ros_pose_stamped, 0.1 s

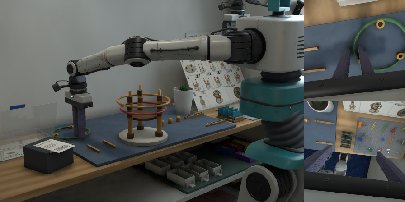R 435 -220 304, 0 0 -100, 0 -100 0, 128. L 561 517 29, 0 0 -100, 100 1 0, 24. Base. Camera -804 1261 552, 75 -61 -25, -63 -78 0
right_pose: {position: {x: 0.4353, y: -0.2199, z: 0.3036}, orientation: {x: -1.000, y: 0.000, z: 0.000, w: 0.000}}
right_gripper: {position: 0.1280}
left_pose: {position: {x: 0.5611, y: 0.5169, z: 0.0288}, orientation: {x: -0.705, y: -0.709, z: 0.000, w: 0.000}}
left_gripper: {position: 0.0238}
base: {forward: 0.0000, left: 0.0000, turn_left: 0.000}

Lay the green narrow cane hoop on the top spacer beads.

right_pose: {position: {x: 0.4354, y: -0.2201, z: 0.3036}, orientation: {x: -1.000, y: 0.000, z: 0.000, w: 0.000}}
left_pose: {position: {x: 0.5610, y: 0.5167, z: 0.0260}, orientation: {x: -0.705, y: -0.709, z: 0.000, w: 0.000}}
base: {forward: -0.0001, left: 0.0000, turn_left: 0.000}
